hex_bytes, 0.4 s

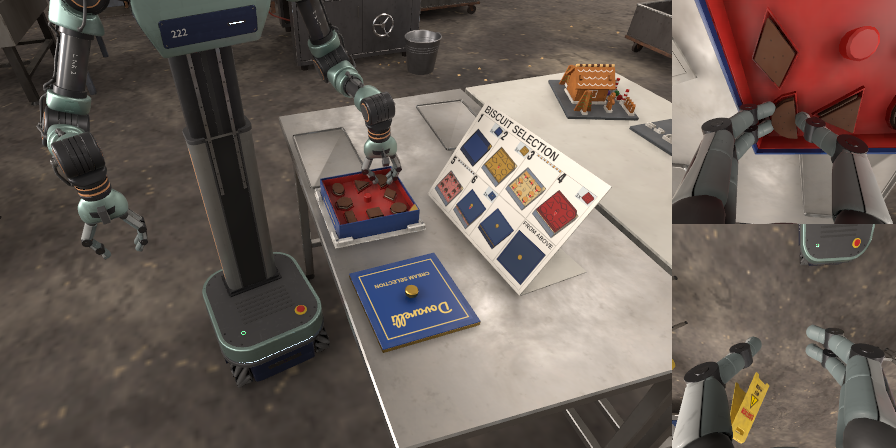R -490 669 724, 0 100 0, 90 0 44, 50, tips 0 -34 145, 12 33 146, -12 33 146. L 106 766 1093, 9 99 11, -99 10 -7, 22, tips 0 21 146, 12 -18 147, -12 -19 147. Base. Camera 822, -2 65 76, 100 4 0

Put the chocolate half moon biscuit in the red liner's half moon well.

8008008008008008009BA800800800800800800800800800800800800800800800C2380084E8058007B98058007B9806800800800
